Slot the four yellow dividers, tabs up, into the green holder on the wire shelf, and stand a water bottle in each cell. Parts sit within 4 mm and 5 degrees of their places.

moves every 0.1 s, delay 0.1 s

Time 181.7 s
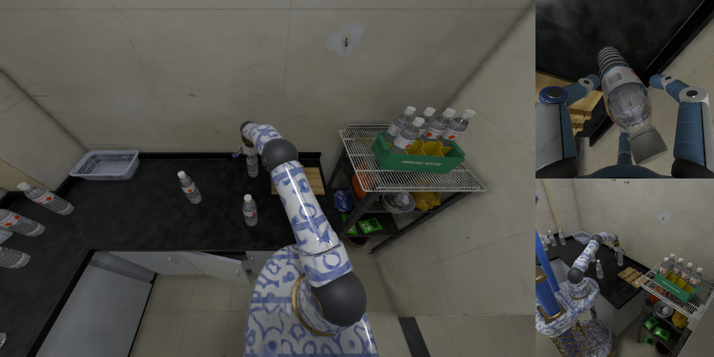C551 R474674425496594534490466594079t500452647i541524647m459524647e503585333 E500552

hold
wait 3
Rt500505500i496497500m504498500
hold
Rt500505500i496498500m504498500
Rt500506500i496498500m504498500
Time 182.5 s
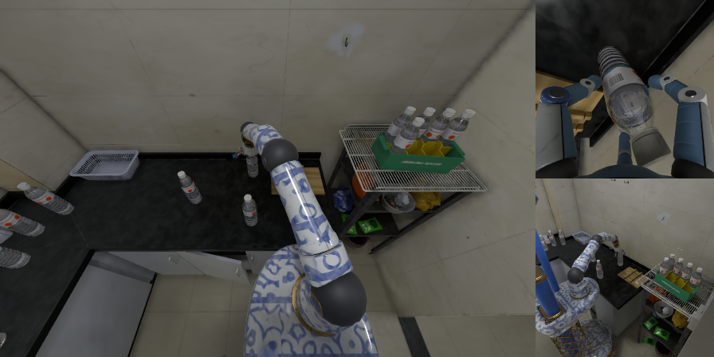C551 R474675425496594534490466594072t500456647i538522647m462522647e503585333 E500552

Rt500505500i496498500m505497500
Rt500506500i496498500
Rt500506500i496498500m505497500
Rt500501500i499500500m505497500
Ri501500500m505497500
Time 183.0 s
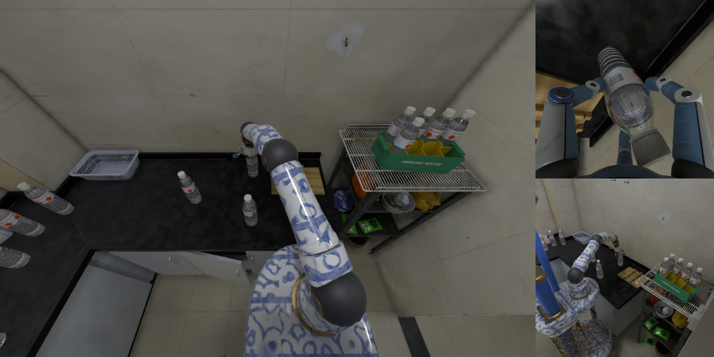C551 R474675425496594534490466594061t500463647i535521647m468519647e503585334 E500552

Rt500505499i496497499m503498499
Rt500510498i490494498m507496498
Rt500514496i484491496m512493496
R500496500t500514496i484491495m514492495
R500490500
R502479500m514492495
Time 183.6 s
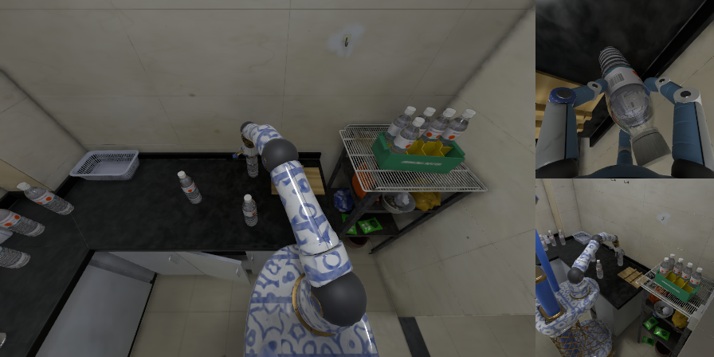C551 R474673425496594534490466594057t500465647i533520646m469518647e503585333 E500552

R505469497500501500500
R513460492500503500500
R525458487500504500500
R535458482499505500500
R540462480499505500500
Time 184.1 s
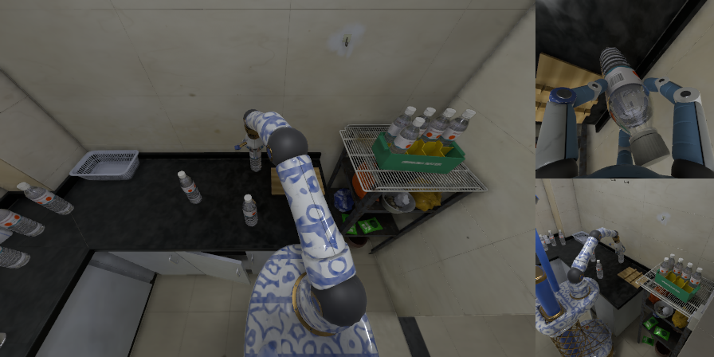C551 R481657421498594534494466594057t500465647i533519646m469518646e507573329 E500552

R543465478499505500500
R545467477499505500500
R545468477498505500500
R545469478498505500500
R545470478499505500500
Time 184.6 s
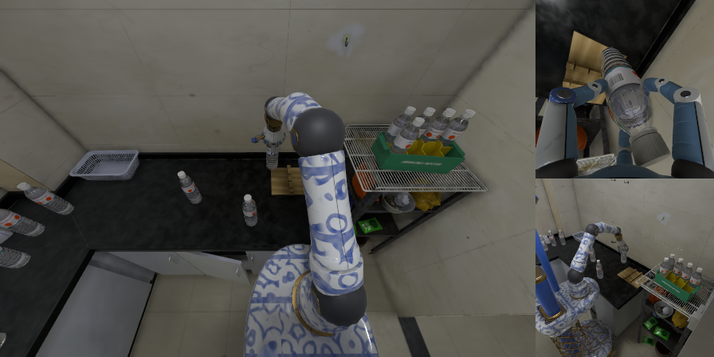C551 R506639409500595532504468595056t500465647i533519646m469517646e520551314 E500552

R545470477499506500500
R545469477498506500500
R545469477498506500500
R545469478499506499500
R545469477499506499500
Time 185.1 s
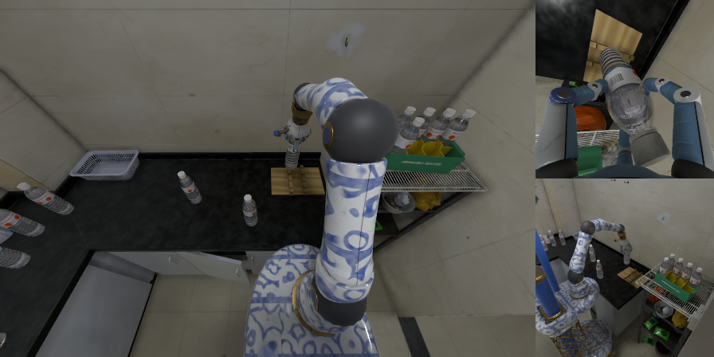C551 R530624397503595531514469594056t500465647i533519646m469517646e529541300 E500552

R544469478498506500500
R544469478498506500500
R545468478499506500500
R545469478499506500500
R544470478498506500500
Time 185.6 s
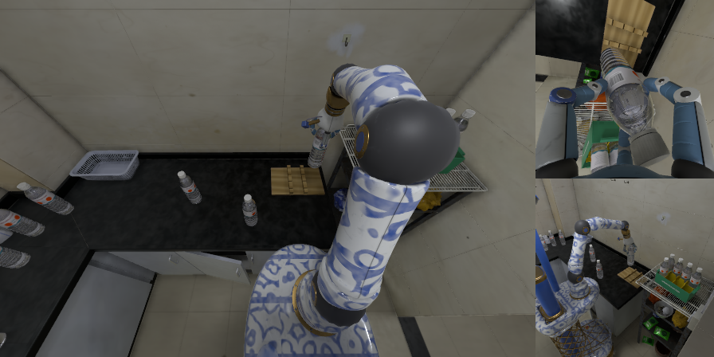C551 R551610386506596529523471593056t500465647i533519646m469517646e534536290 E500552

R545470478498506500500
R544470478499506500500
R545470478499506499500
R545470478499505499500
R544470478499505500500
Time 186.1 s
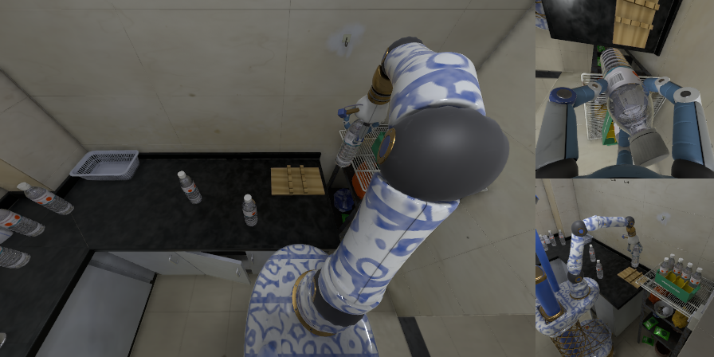C551 R577593373509596525533473590056t500465647i533519646m469517646e539534283 E500552

R543471478499505500500
R540473480499504500500
R532477484
R521484490500502499500
R512490494500501499500
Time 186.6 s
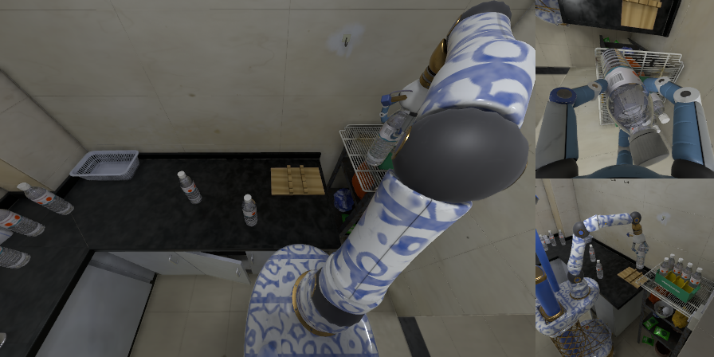C551 R595582364510597524538474589056t500465647i533519646m469517646e543535283 E500552

R504495497
hold
hold
hold
B500498500
B500491500
